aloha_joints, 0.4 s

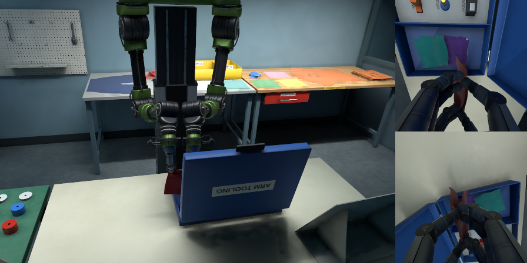R joints -15 5 109 -14 -73 -156, 552 -120 202, 6 6 -100, -99 16 -5, 0, tips 0 -8 145, 12 3 145, -12 4 147. L joints -31 15 96 -17 -71 -153, 562 -39 203, 5 -5 -100, 100 -8 5, 0, tips 0 8 145, 12 -4 147, -12 -4 146. Torso joints 743. Base. Camera 1543 -258 864, -87 21 -44, 22 97 3
[-0.545, 0.261, 1.684, -0.290, -1.246, -2.669, 0.00, 0.000, 0.008, 0.145, 0.012, -0.004, 0.147, -0.012, -0.004, 0.146, -0.255, 0.090, 1.906, -0.246, -1.279, -2.718, 0.00, 0.000, -0.008, 0.145, 0.012, 0.003, 0.145, -0.012, 0.004, 0.147, 0.743, 0.000, 0.000, 0.000]

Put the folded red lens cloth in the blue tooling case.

[-0.432, 0.244, 1.699, -0.261, -1.215, -2.712, 0.00, 0.000, -0.023, 0.125, 0.012, 0.021, 0.132, -0.012, 0.019, 0.132, -0.335, 0.192, 1.768, -0.247, -1.226, -2.714, 0.00, 0.000, 0.022, 0.125, 0.012, -0.016, 0.133, -0.012, -0.022, 0.131, 0.743, 0.000, 0.000, 0.000]
